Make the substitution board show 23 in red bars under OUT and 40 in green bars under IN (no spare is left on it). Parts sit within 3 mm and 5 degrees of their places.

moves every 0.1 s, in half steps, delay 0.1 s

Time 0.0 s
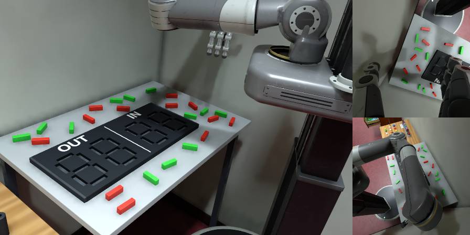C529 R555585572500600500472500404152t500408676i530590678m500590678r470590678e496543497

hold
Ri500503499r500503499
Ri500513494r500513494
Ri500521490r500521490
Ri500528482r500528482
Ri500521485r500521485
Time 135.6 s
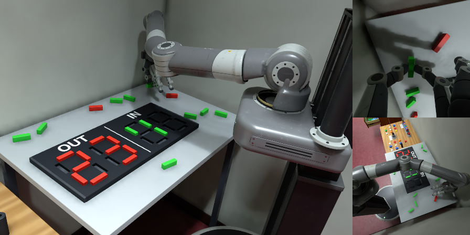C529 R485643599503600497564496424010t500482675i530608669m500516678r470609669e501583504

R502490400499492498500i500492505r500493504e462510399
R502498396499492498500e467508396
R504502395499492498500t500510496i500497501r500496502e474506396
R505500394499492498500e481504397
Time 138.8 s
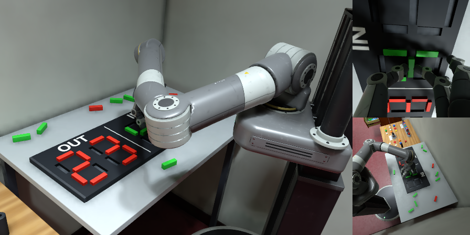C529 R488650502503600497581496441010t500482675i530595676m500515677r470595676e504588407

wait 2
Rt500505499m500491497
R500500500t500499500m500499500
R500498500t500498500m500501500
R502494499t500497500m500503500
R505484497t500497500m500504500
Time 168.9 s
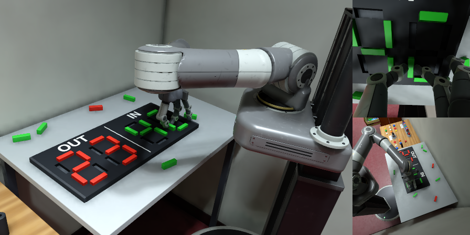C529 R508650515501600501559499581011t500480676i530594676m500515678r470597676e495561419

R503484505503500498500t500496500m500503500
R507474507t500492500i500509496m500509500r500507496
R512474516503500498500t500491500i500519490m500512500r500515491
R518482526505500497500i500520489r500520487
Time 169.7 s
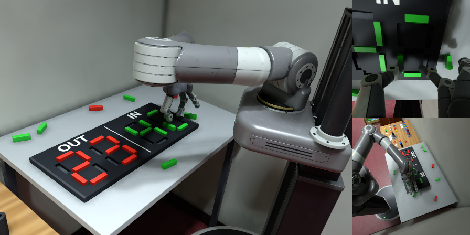C529 R513644521504600505559494581036t500469676i530618662m500528678r470620661e494559422

R498518497i500503497r500503497
R499518498
hold
Rt500498501i500501499
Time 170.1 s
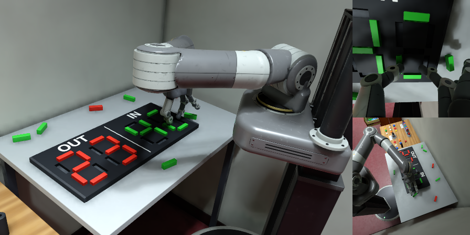C529 R513647521504600506559493581035t500471675i530624658m500529678r470621660e494562421

Rr500505496
Rt500497502
Rr500503497
R499496498t500496502
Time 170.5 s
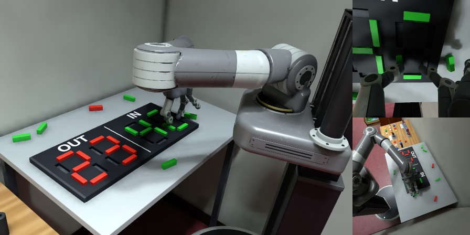C529 R513647521503600505559494581035t500471675i530625657m500529678r470624657e493562422

R501482502
R510472517502494499500t500498501
R525470537500486500500t500500499
R540482558498476501500t500501499e478468575
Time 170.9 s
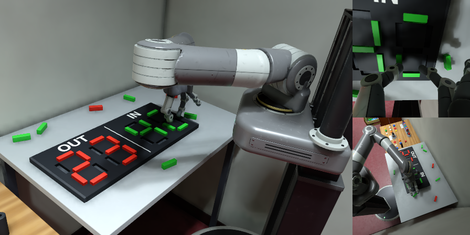C529 R514644523504600506557493582038t500467677i530625657m500529678r470625656e493559423

R551494572498470501500e475474597
R554506577500468500500t500501500
R552514574500468500500
R542518557500476500500
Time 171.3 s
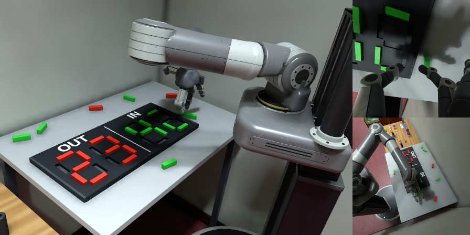C529 R524642537502600505539494592037t500468676i530625657m500529678r470625656e489552443

R528520539500484500500
R516516523502490499500
R509510511502494499500
R503502505
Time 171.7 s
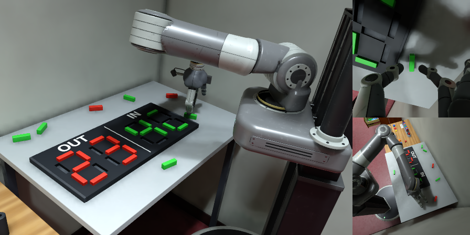C529 R531646547501600505525495597037t500469676i530625657m500529678r470625656e488551458

R501500502
hold
hold
R498512501t500505500m500496500e499514503
R499524503m500495500e497524502
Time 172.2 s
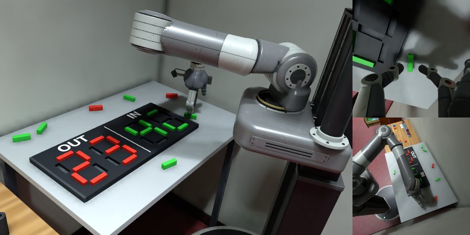C529 R532646547501600505524495597037t500469676i530625657m500529678r470625656e488551459

R499526503t500505500e498524504
R500524500t500505500m500495500e498518501
R501516497t500505500m500495500e500512504
R500508500t500505500
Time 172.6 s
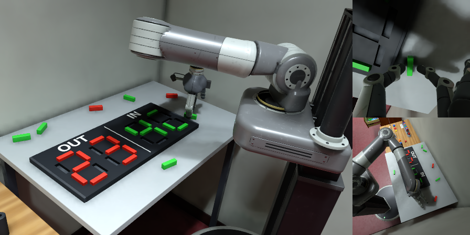C529 R531652548501600505524495597027t500474676i530625657m500524678r470625656e487556459

Rt500505500m500495500
Rt500505500m500495500
Rt500505500
Rt500505500m500495500
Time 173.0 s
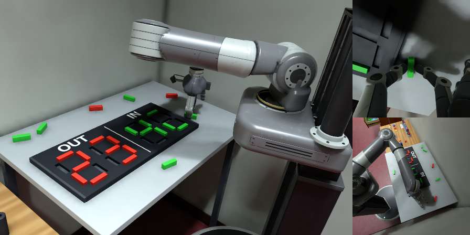C529 R531653548501600505524494597016t500479676i530625657m500518678r470625656e487557460

Rt500502499m500497499r500499501
Rt500505497i500495504m500490496r500495504
Rt500509496i500493506m500484493r500493506
R500496500t500511495i500493506m500483492r500493506
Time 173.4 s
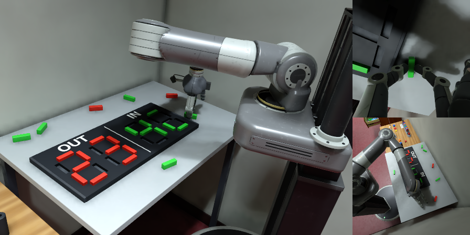C529 R531653548501600505524494597012t500481676i530624657m500517678r470624657e487557460

R502488499t500511496i500492506m500483493r500492506
R502474499i500492506r500492506
R499464498500502500500i500492506r500492506
R491462489498508501500i500492505r500492505
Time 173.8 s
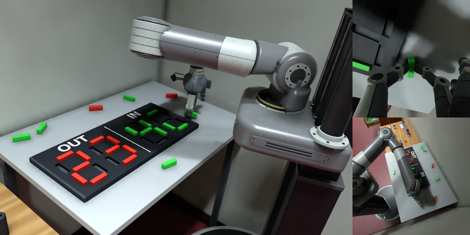C529 R531650548501600505524494597010t500482675i530615665m500516677r470615665e487555459

R484466477498514501500i500492505r500492505
R476470465498524501500i500492505r500492505e502496450
R470478455497530499500i500492505r500492505
R466496453496532500500i500492504r500492505
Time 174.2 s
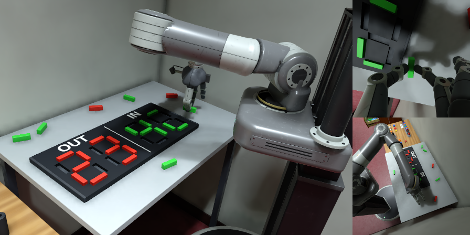C529 R528642543501600505535495594010t500482675i530605671m500516677r470606671e488550452

R466512455497530502500
R475520463498524501500
R482518474498518501500i500496502r500499500
R489512486498510501500
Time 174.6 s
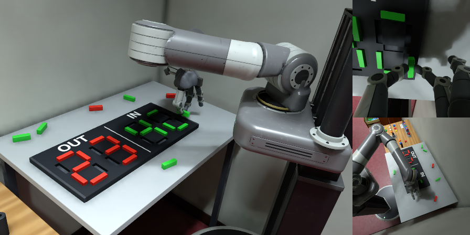C529 R521644533502600503555497584010t500482675i530597675m500516677r470598676e489554440

R496506493498506501500
R498504497r500498500
hold
hold
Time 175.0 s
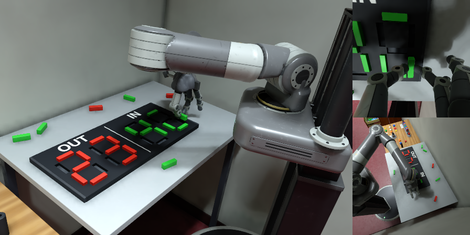C529 R520645531501600502560498580010t500482675i530594677m500516677r470597675e489556438

hold
R500506500502498499500
R502514499505496497500
R500514500e502528487
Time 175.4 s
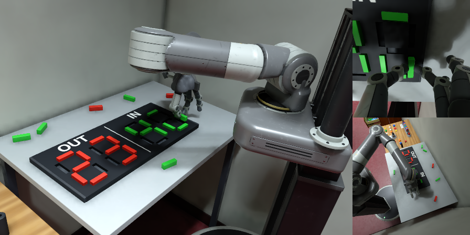C529 R520647531502600503559497581010t500482675i530594677m500516677r470595676e489557438

R500510500
R500508500
R500508500
R500506500
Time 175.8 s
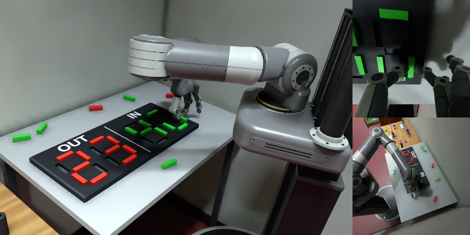C529 R520649531502600504558495581010t500482675i530594677m500516677r470595676e489561436

R500506500
R500506500
hold
hold
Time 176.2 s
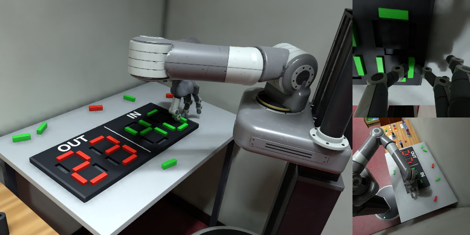C529 R520650531502600504558495581010t500482675i530594677m500516677r470595676e489561436

Rt500505498m500491497
R500498500t500501500m500499500
R500496500t500498500m500501500
R501494502t500497500m500503500
R505484504498502501500t500496500m500503500
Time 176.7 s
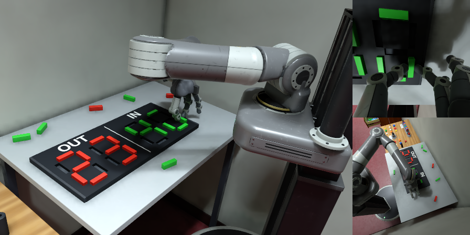C529 R520649531502600504558495581014t500480676i530594677m500517678r470595676e489561436

R509474511t500492500i500509496m500508500r500508496
R515474521t500490500i500517491m500510500r500519490
R520482525503500498500i500523486r500520488
R519492524504500495500i500520486r500519487
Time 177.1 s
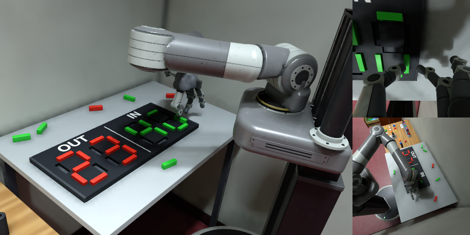C529 R522644534502600504559496581029t500473676i530605672m500525678r470607670e489557440

R514502519r500513490
R506510510502500499500i500508493m500501500r500509493
R501516502i500505496r500505496
R498518497
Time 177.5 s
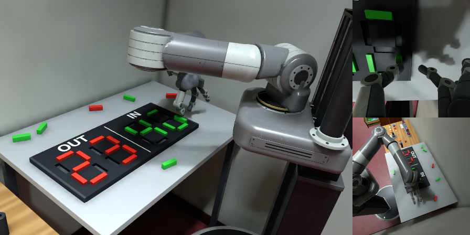C529 R525645538504600505559494581036t500469676i530622659m500528678r470623659e488558443

R498518497e500524496
R499516498t500498501r500501499e499524491
Re501514497
hold
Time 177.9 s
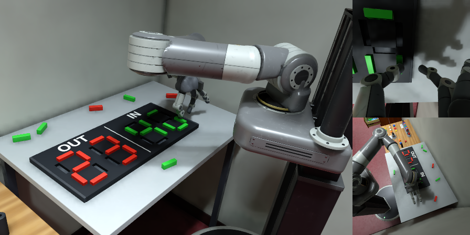C529 R524647537503600505559494581034t500471675i530624657m500529678r470624657e488561443

Rt500497502
R500506500t500497502i500500499
R500494500t500496502
R499482498i500501499
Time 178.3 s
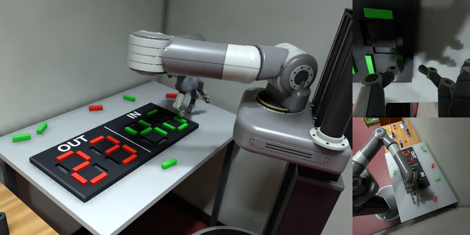C529 R525647537503600505559494581035t500470676i530623658m500529678r470625657e488560443

R496474486501492497500t500499500i500505496
R494474471501486497500i500505496
R491482454499478498500t500501499i500503497
R488490442498470497500
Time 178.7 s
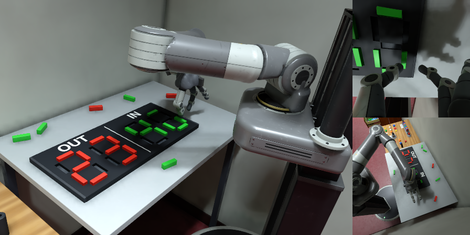C529 R524642533504600506553493585037t500468676i530625656m500529678r470625657e489556438

R488496435497466495500
R487500428497466495500i500503498e528488420
R487502428497466495500e533490419
R487500428497466495500i500502498e538488420
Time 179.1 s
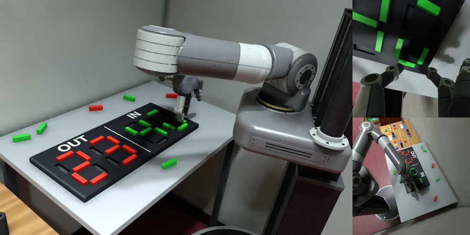C529 R521641518506600506529493595037t500469676i530623658m500529678r470625657e494552422

R487500428498464497500e544488419
R485500429498464497500
R485500429499466494500
R485500429499466494500
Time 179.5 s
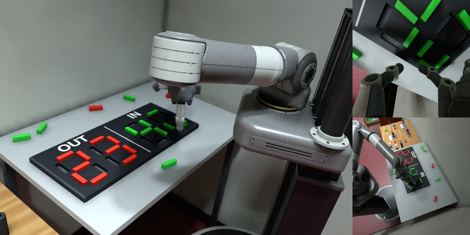C529 R518641502508599507502493600037t500469676i530625657m500529678r470625657e504550404

R487500428500466496500e567490426
R487500428500466496500e571496428
R486500427500464496500e575496435
R486502427499464494500e576492440
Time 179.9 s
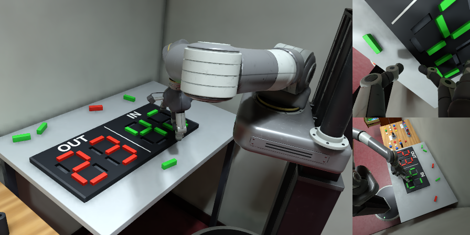C529 R514641486509599510475493597037t500469676i530625657m500529678r470625657e519548387

R487502428500466496500e579492445
R488504430500466496500e577496453
R490512434500468496500
R489518439501470497500
